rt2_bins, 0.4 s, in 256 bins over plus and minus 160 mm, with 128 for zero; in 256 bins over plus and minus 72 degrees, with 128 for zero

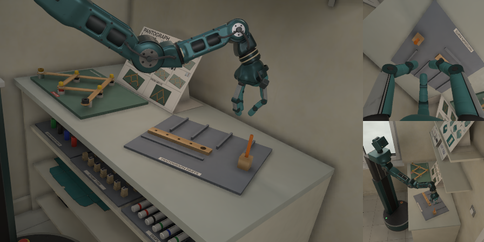R 678 89 973, 0 0 -100, -94 34 0, 28, tips 0 -22 152, 19 11 152, -19 11 152. Base. Camera 402 -910 1393, 8 90 -43, 99 -3 12

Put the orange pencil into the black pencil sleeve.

0 146 102 108 128 128 144 207 128 128 128 128 128 128 128 128 128 128 128 128
